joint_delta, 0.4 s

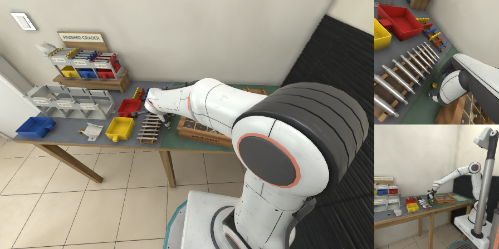R joints -46 9 115 -53 41 50, 500 350 23, 0 -13 -99, 97 25 -3, 23, tips 21 35 177, 22 98 178, 9 61 105, -14 57 94, -31 56 84. Torso joints 373. Base. Camera 16 170 614, 63 10 -77, 16 -99 0

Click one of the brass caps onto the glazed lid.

R500502501497499504495t500504500i500495500m500500500r500500500l501500499 B500500500
